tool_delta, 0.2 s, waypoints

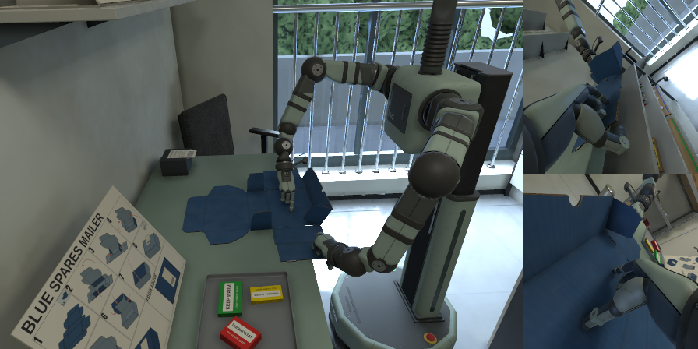R 83 683 1030, -2 100 0, 7 0 -100, 62, tips 13 -11 103, 13 90 103, 5 37 62, -9 34 55. L 166 700 774, -15 91 40, 32 42 -85, 31, tips 13 -9 91, 13 -69 92, 5 -37 63, -8 -34 56. Base. Camera 693, -1 48 88, 100 2 0

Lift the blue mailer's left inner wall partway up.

R503498514500501500484t498514503i502501499m500499500r500500501 L503447454490503507499t500500500i500500499m500500499r500500500 B500500499
